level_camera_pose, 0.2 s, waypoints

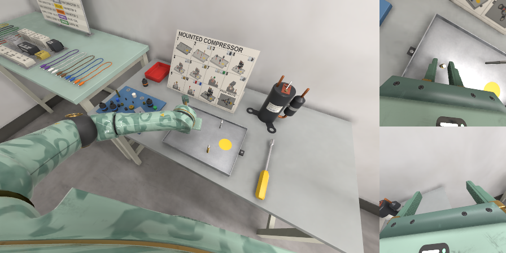R 638 313 136, 59 28 76, 78 6 -63, 110. L 3 555 400, 13 85 52, 97 0 -23, 26. Base. Head 14 55. Camera 604, 0 82 57, 100 0 0
R660578284559528576578506437110 L501639350513585552597500477026 B500500500 E500500

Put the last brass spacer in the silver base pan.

L501631350
